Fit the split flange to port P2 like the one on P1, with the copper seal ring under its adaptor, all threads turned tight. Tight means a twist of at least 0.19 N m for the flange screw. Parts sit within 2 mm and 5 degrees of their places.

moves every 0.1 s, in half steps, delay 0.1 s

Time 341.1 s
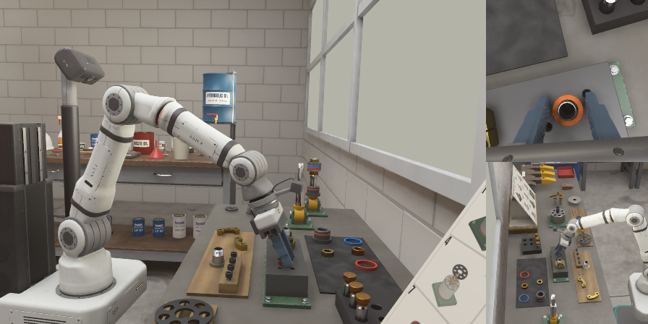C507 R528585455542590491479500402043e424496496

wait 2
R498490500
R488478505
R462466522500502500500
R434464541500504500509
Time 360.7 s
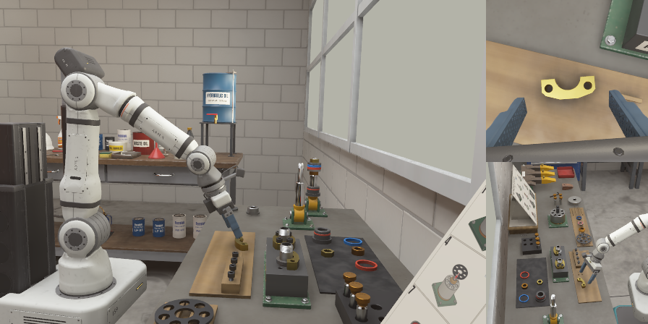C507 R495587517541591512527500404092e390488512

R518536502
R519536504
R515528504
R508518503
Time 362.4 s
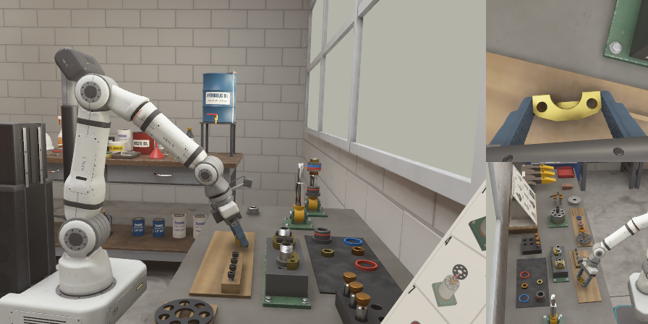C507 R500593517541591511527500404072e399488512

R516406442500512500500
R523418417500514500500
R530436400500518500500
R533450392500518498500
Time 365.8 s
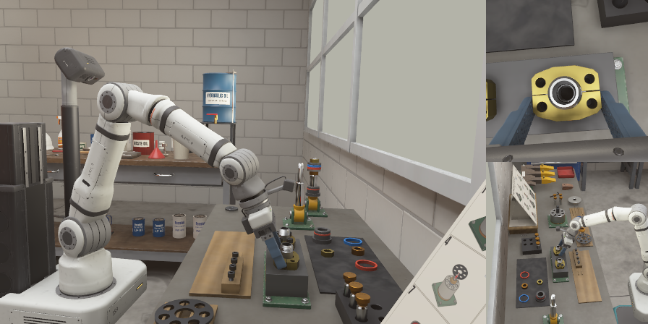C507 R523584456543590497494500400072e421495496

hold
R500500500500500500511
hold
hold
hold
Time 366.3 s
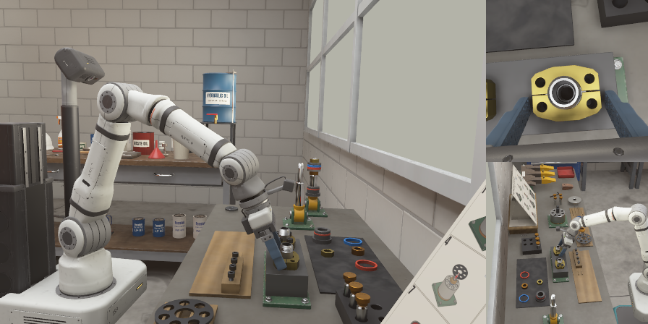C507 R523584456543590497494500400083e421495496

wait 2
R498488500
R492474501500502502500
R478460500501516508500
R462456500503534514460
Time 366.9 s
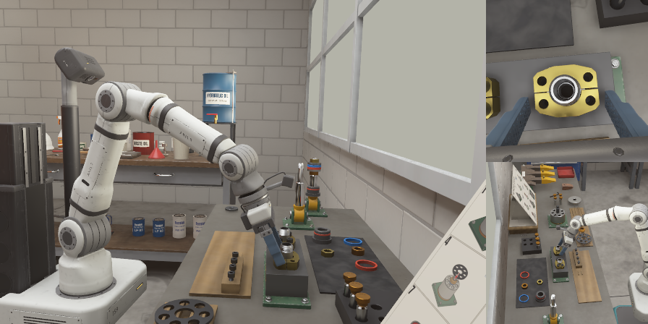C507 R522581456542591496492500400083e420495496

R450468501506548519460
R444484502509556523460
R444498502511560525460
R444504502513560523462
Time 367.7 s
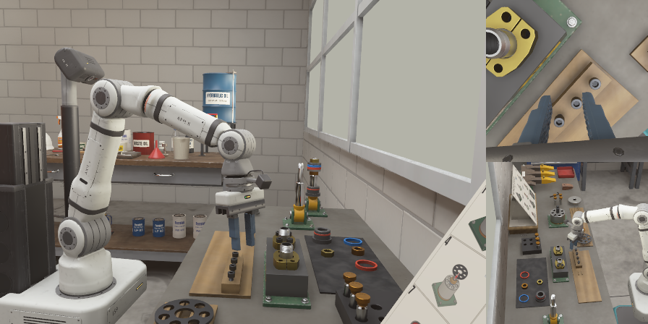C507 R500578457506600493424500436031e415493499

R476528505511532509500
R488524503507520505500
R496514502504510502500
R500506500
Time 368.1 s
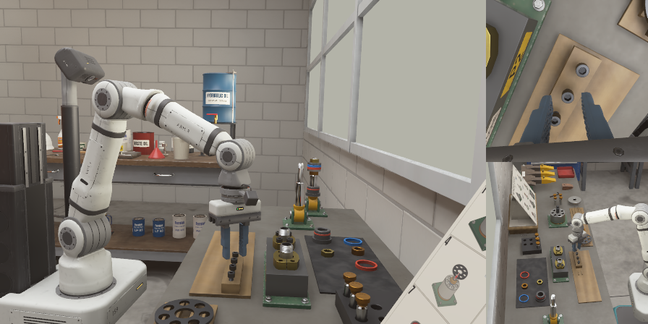C507 R496583458500600499412500453031e417493497

R500502500500502500500
hold
hold
hold
R500506500500500500494
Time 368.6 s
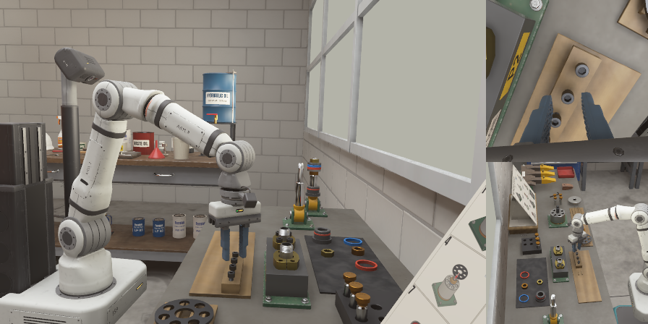C507 R496584458500600500411500454031e417494497

R500516500500502500500
R500526498502504500500
R500528498
R500524498500502500500
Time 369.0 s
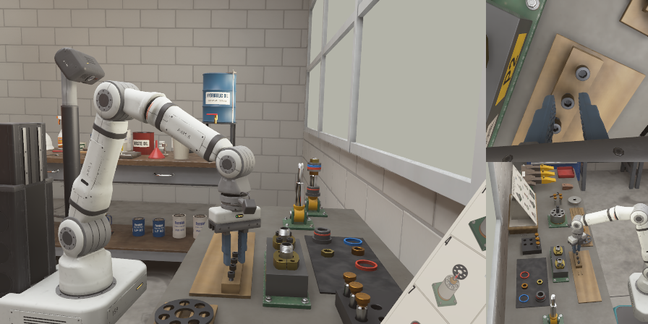C507 R496588458500600501410500456025e418494497

R500516500
R500508500
R498504500
hold
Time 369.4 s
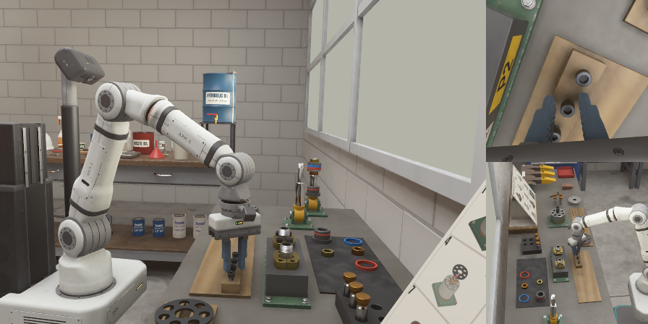C507 R496591458500600500410500456025e420495496

R500500500500500500484
hold
hold
hold
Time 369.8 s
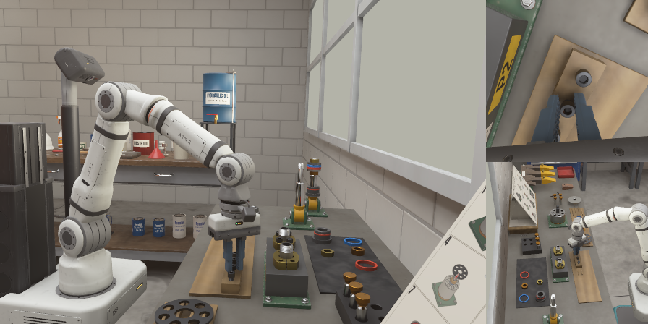C507 R496591458500600500410500456015e420495496

hold
hold
R500498500500500500494
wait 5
R500490500
R500478500
R498458500
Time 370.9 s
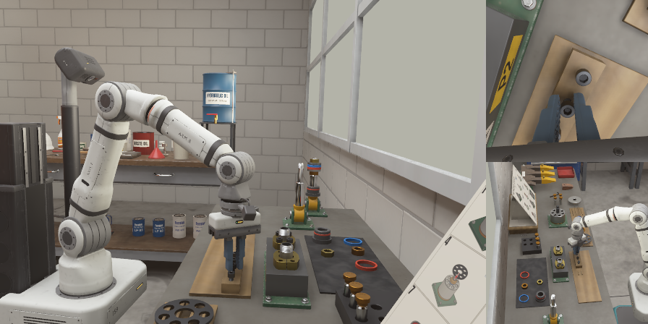C507 R496590458500600500410500456015e419494496

R502440500
R512418497500502500500
R525406491500506500500
R552414480500508500500
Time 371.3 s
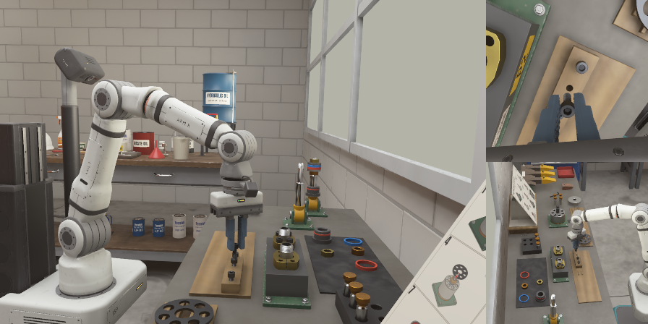C507 R498575457500600500410500457015e417493497

R577434472500510500500
R597468463500510502500
R599494463500508500500
R575526472500506500500
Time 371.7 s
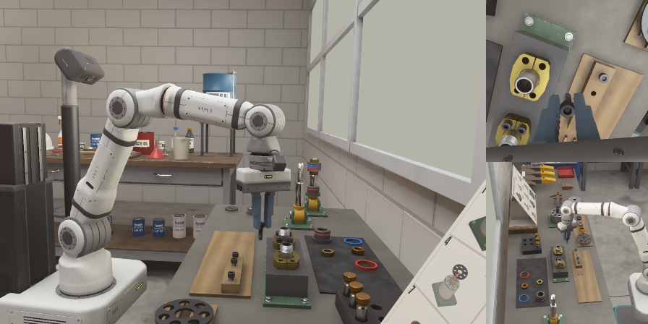C507 R514564451499600500407499464015e428499493

R545544485
R519538494500502498500
R506526497
hold
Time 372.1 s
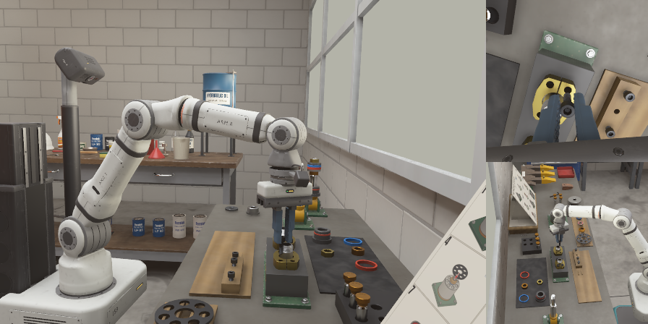C507 R523571448500600500406500466015e439506488

R498506500
hold
hold
hold
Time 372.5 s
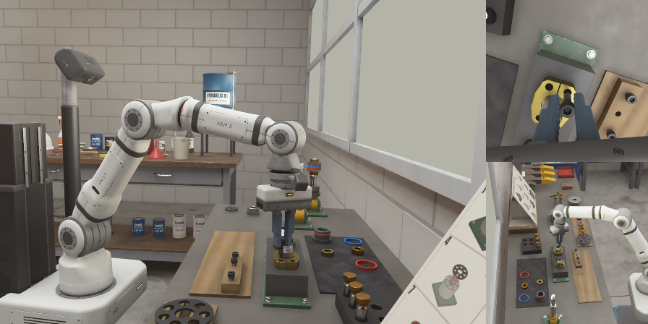C507 R522572448500600500406500466015e439506488

R500502500
R500506498
R500514498
R500518500
R500522500
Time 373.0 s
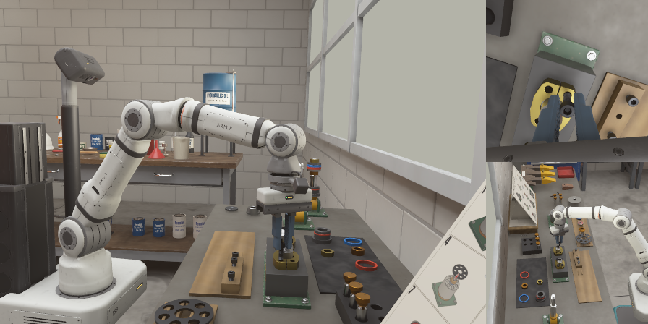C507 R522574448500600500406500466015e439506488

R500524500
R500522500
R498518500
R498512500
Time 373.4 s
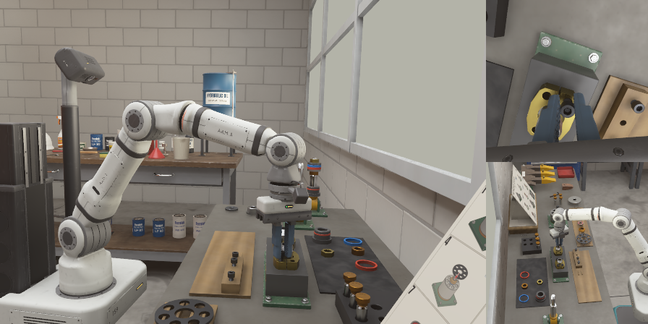C507 R522579448500600500406500466015e439506487

R500508500
hold
hold
R498504500
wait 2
R498502500500510500500
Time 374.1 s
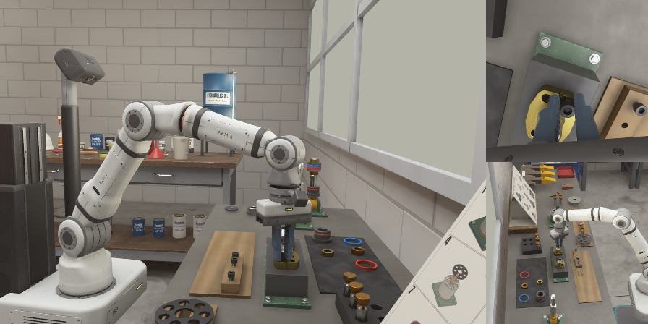C507 R522580448500600500406500466015e439506487

R498500500500526500500
R496500500500560500500
R496500500500592500500
R494500501500608502500
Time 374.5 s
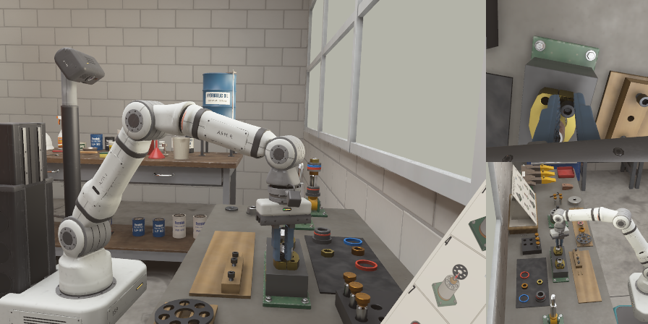C507 R522580448500600500401500487015e439506488

R494500503502612500500
R496500502502614500500
R496500504500614500500
R498500504500614500500
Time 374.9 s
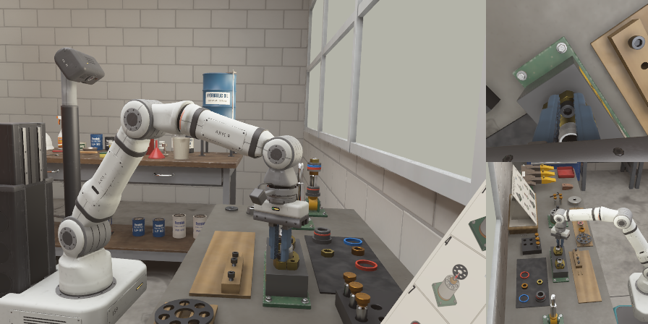C507 R521580448500600501422499563015e438505488

R498500504500604500510
R500500502500558500506
R502500500500502500500
R502500496500446500500
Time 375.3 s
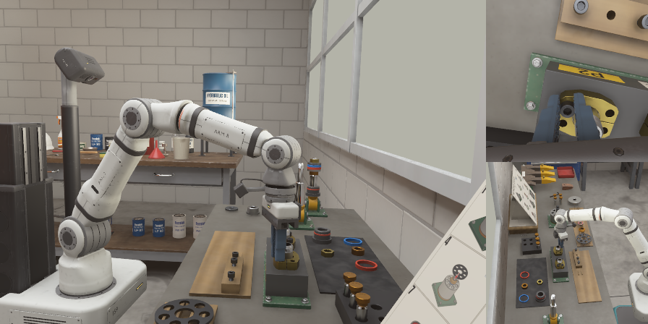C507 R520580449500600500478500597019e438505488

R501500494500408500500
R503500494500390498500
R504500496500386498500
R506500495500386500500
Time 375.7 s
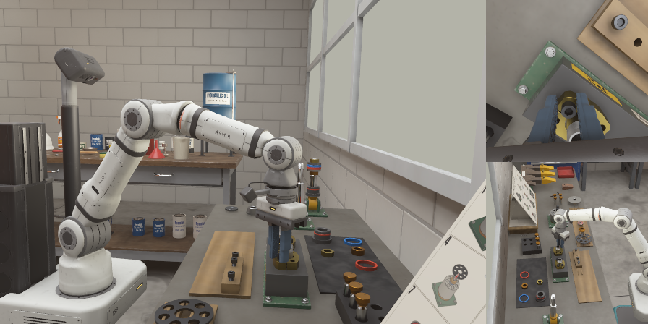C507 R521580448500600500429500571021e438505488

R506502495498388500500
R508504497500388500500
R506500501500396500491
R504500500500442500500
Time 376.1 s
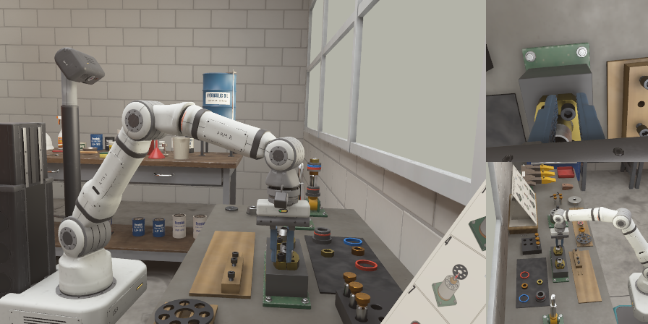C507 R522581447500600500400500496021e439506487

R500500500500498500500
R496500500500558500500
R494500501500598500500
R492500503500616500500
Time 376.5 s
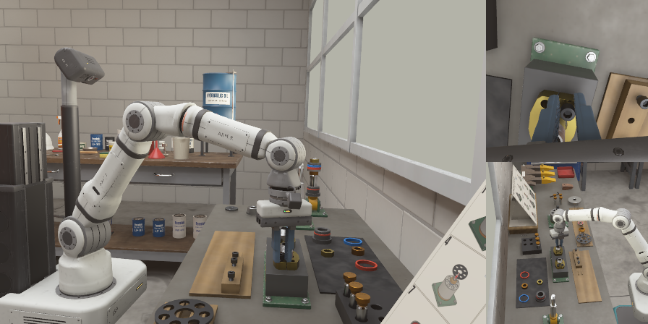C507 R522581447500600500401500488016e440506487

R492500503500620500495
R494500505500622500500
R497498506500622500500
R499498508500620500500
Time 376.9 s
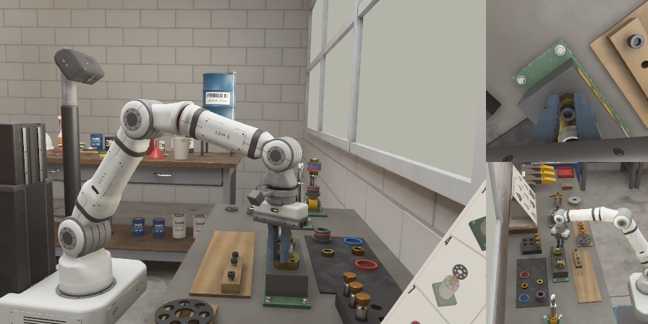C507 R520581448500600500425500567016e438505488

R501498506500612500510
R502498504502564498505
R502498500500504498500
R504498496500444498500
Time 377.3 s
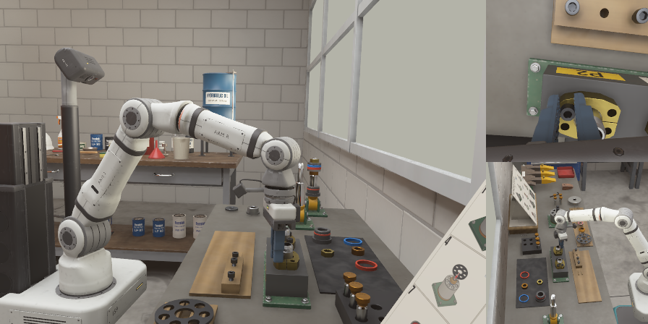C507 R520581449499600500487500599016e437505488

R503500494500402500500
R503500492500384500500
R505500493500380500500
R508498495500380500500
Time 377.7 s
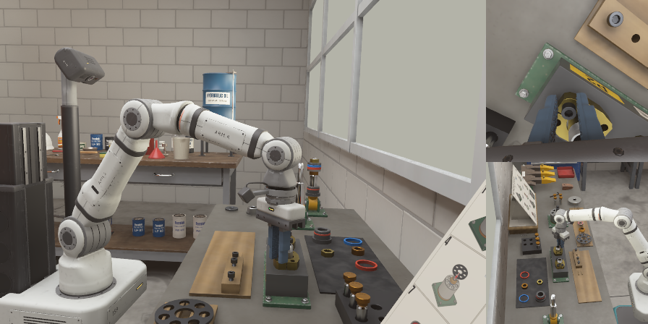C507 R520581448500600500434500575021e438505488

R508500497500380500500
R508502499500382500500
R508500501500390500500
R504500502500428500500
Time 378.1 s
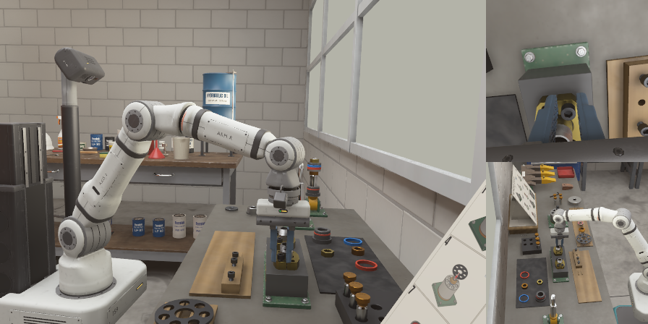C507 R522581447500600500400500498021e440506487

hold
hold
R500498500500500500500
hold
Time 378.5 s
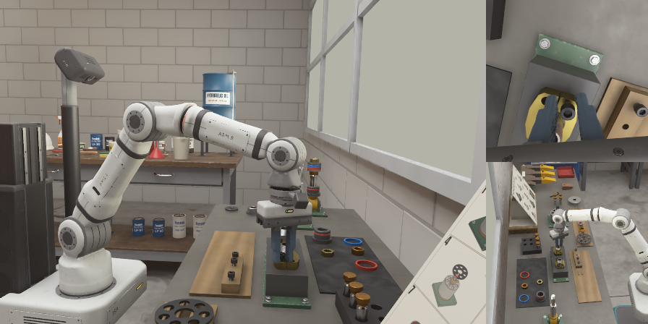C507 R523581447499600500406500467021e440507487

R500500500500502500491
R500500498500510500500
R498500498500524500500
R496500498500562498500
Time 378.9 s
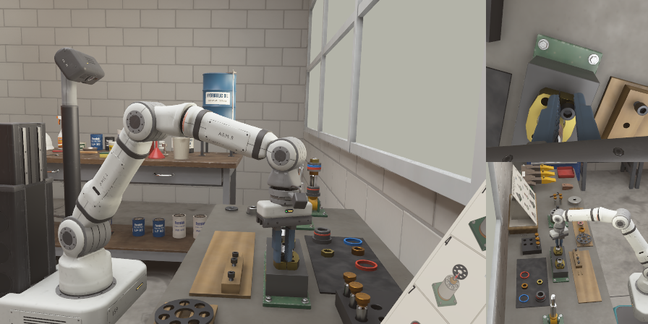C507 R522581447499600500404499471015e440507487

R494500499500598500500
R492500501500616500495
R492500503500620500500
R494500505500620500500
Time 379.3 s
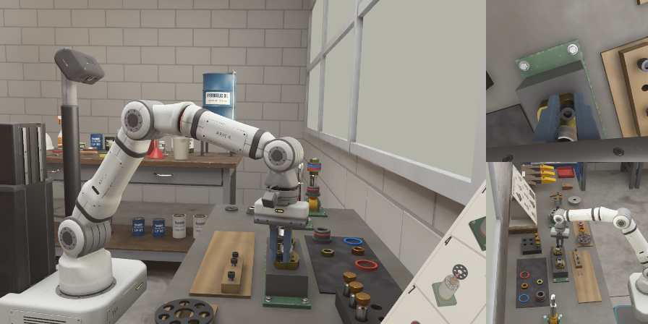C507 R521581447500600500408500540015e439506487

R495500507500620500500
R497500506500620500500
R499498506500610500510
R500498504500562500506
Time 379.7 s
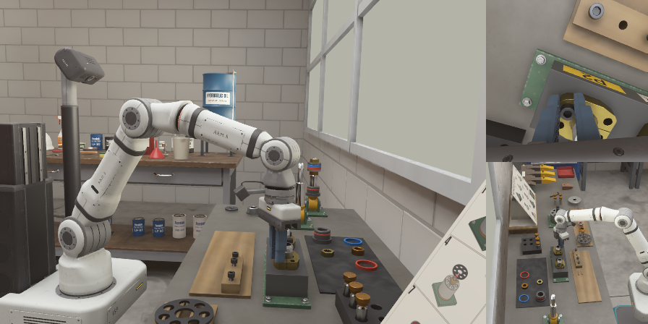C507 R520581449500600500471500596015e437505488

R502498500500502500500
R504500496500444500500
R503500494500404500500
R503500492500386500500
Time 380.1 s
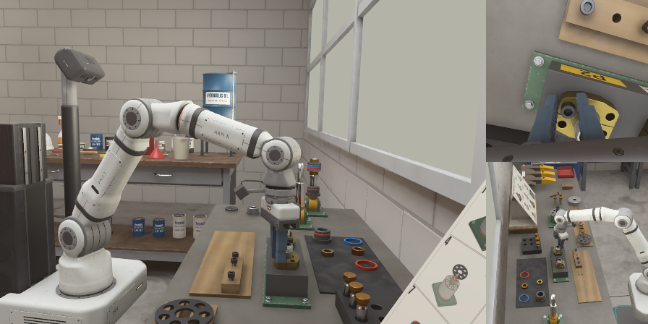C507 R520581449500600500462500592021e438505488

R503498494500382500500
R506500495500382500500
R508500497500382500500
R508500499500382500500
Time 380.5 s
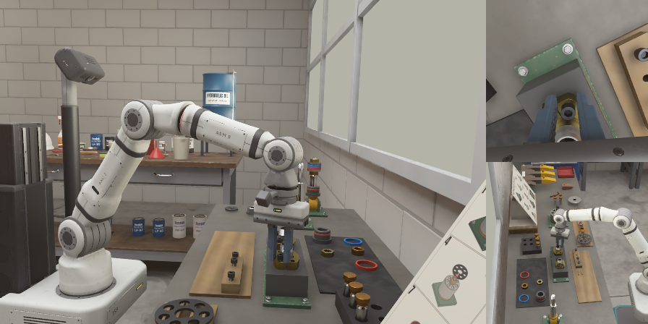C507 R521581447500600500405500532021e439506487

R508500501500392500491
R504500502500440500500
R500500500500498500500
R496500498500556500500
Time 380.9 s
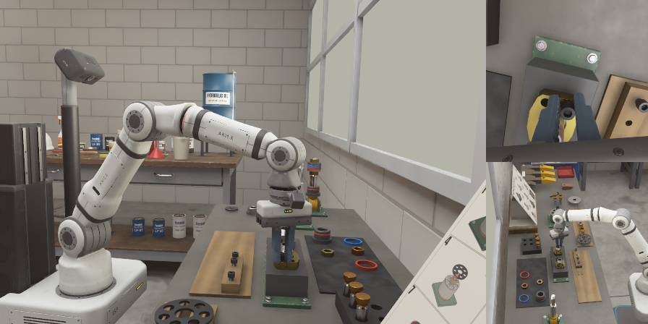C507 R522581447499600500403500475015e440507487

R494500501500596500500
R492498501500614500496
R492498503500618500500
R494498505500618500500
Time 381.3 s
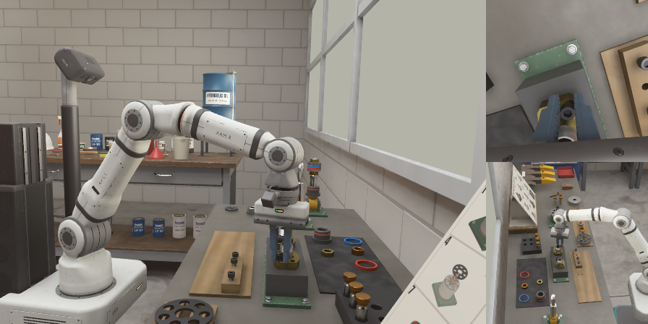C507 R521581448499600500409499541015e439506487

R497498506500618500500
R497498506500618500500
R499498506500608500510
R500498504500560498506
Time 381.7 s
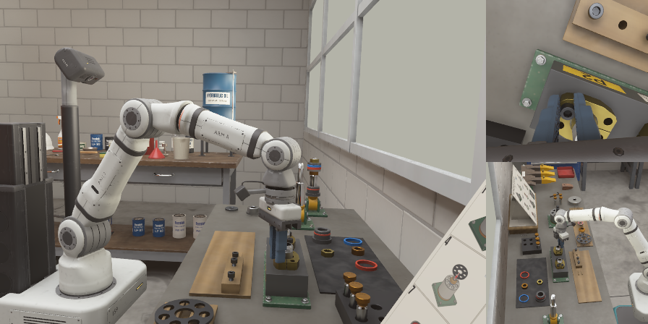C507 R520581449499600500471500596015e438505488

R502498500500502498500
R500500496500444500500
R501502494500404500500
R503500494500386500500
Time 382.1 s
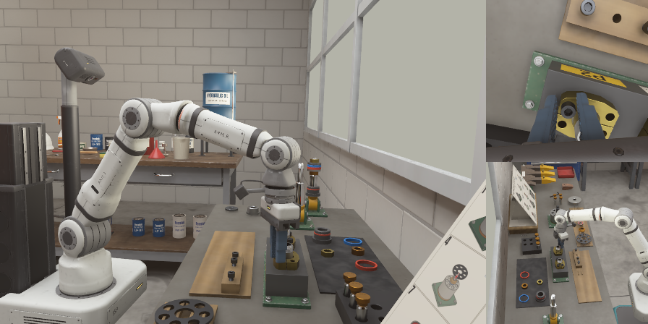C507 R520581449500600500461500592021e437505488

R505498493500384500500
R508500495500384500500
R508500497500382500500
R508500499500382500500
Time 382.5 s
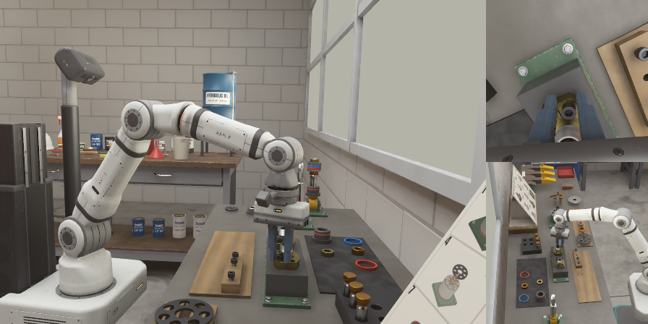C507 R521581447500600500405500532021e439506487

R508500499500390500500
R506500499500430500500
hold
R498498502500496498500
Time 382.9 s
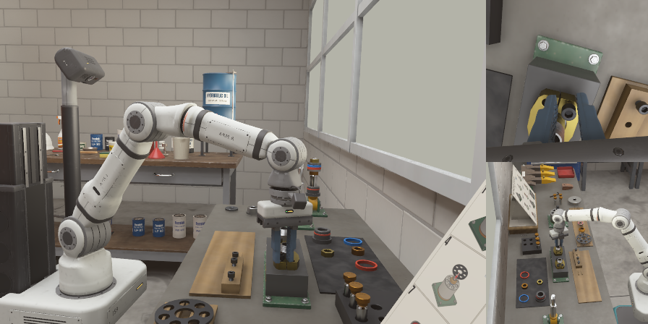C507 R523581447499600500405500470021e440507487

hold
hold
R500500498500510500491
R498500498500526502500
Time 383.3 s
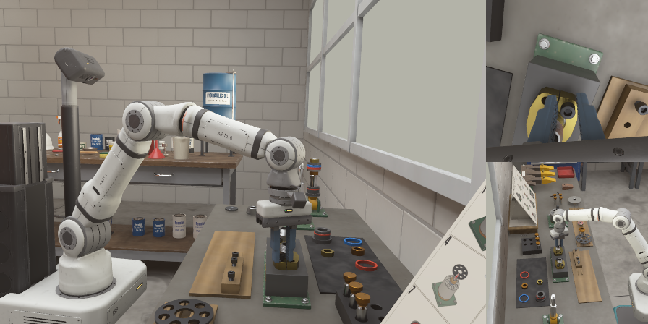C507 R523581448500600500405500470021e439506487

R494500499500562502500
R492500499500596500500
R492500501500614500500
R492500503500616500500
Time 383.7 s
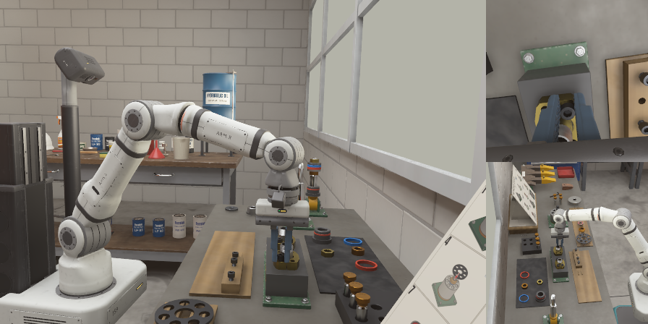C507 R521581447500600500402500522015e439506487

R494500505500618500495
R495500507500618500500
R497500506500618500500
R499500506500608500510
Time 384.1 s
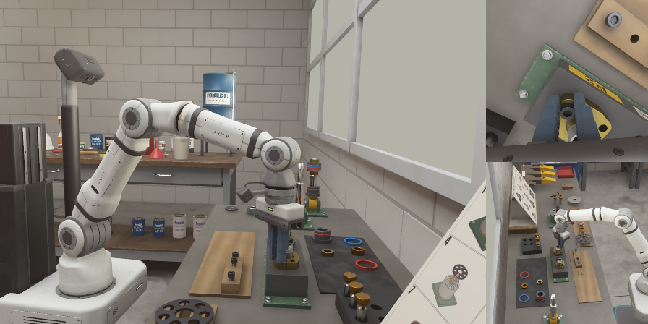C507 R520581448500600500452500588015e438505488

R500500504500560500506
R502500500500502500500
R504500496500444500500
R501500494500404500500
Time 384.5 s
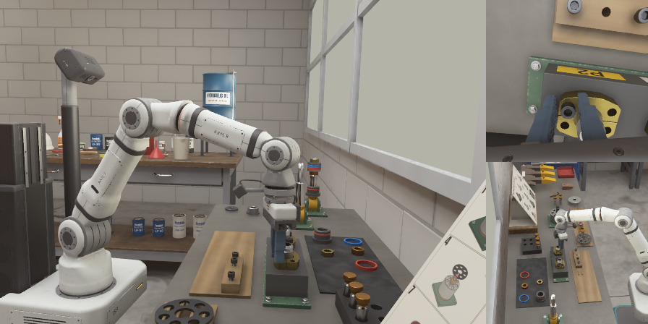C507 R520581449500600500479500598021e437504489

R503500492500386500500
R505500493500382500500
R508500495500382500500
R508498497500384500500
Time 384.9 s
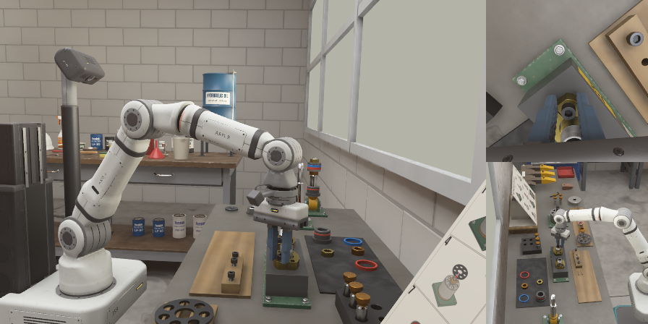C507 R521581448500600500414500551021e438505488

R508500499500384500500
R508500501500392500491
R504500500500438500500
R500498500500498500500
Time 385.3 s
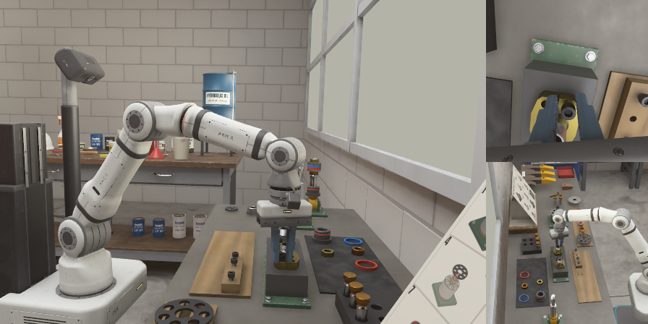C507 R522581447499600500403499476016e440507487

R496498500500556500500
R494498501500596500500
R492498501500616500496
R492498503500618500500
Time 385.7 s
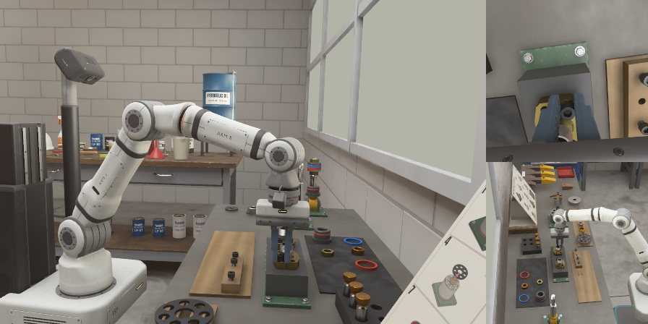C507 R521581447499600500402499521015e439506487

R494498505500618500500
R495498507500618500500
R497498506500618500500
R499498506500608500510
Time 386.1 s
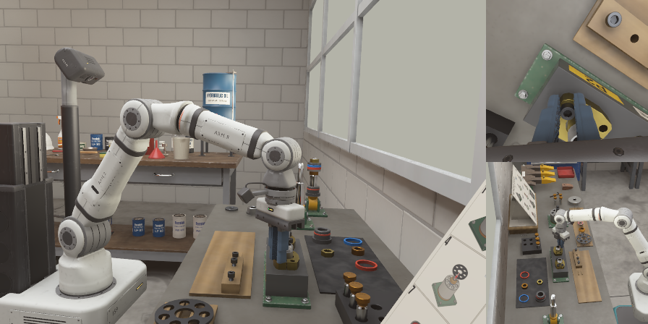C507 R520581448499600500452499588015e438505488

R500498504500560500506
R502498500500502498500
R502500496500444500500
R501500494500404500500
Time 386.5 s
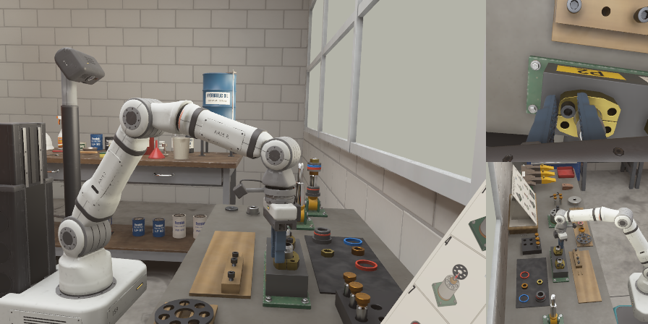C507 R520581449500600500479500598021e437505488

R503500494500386500500
R505500493500384498500
R506500495500384500500
R508500495500384500500
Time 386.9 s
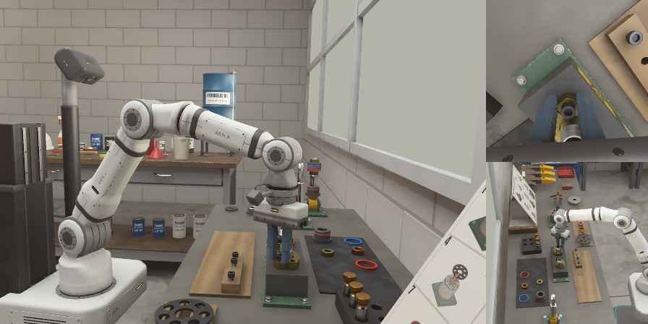C507 R521581448500600500415500552021e438505488

R508500499500382500500
R508500499500390500500
R504500502500430500500
hold
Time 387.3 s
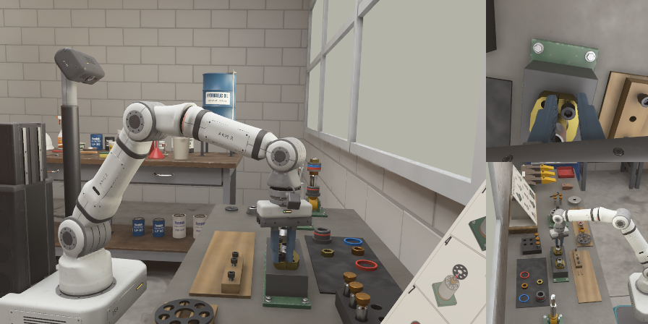C507 R523581447499600500403500475021e440507487

R498498500500496498500
R500498500
hold
R500500500500502500491
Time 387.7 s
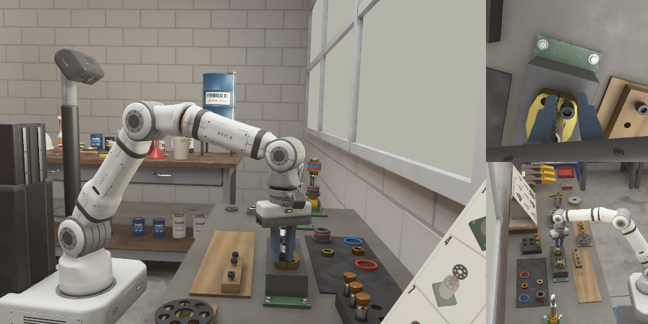C507 R522581447500600500404500471021e439506487

R500500500500510500500
R498500500500524500500
R496500498500560502500
R494500501500596502500
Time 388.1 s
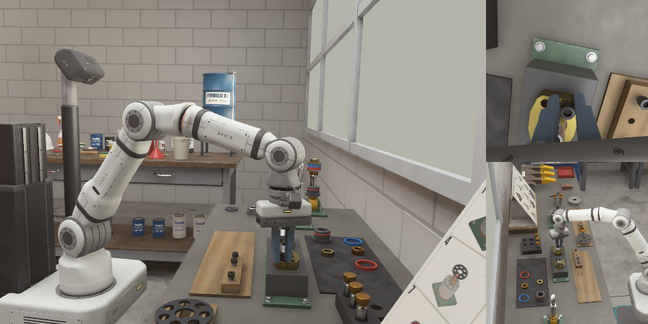C507 R522581447500600500401500483016e439506487

R492500501500614500500
R492500503500616500495
R494500505500616500500
R495500507500618500500
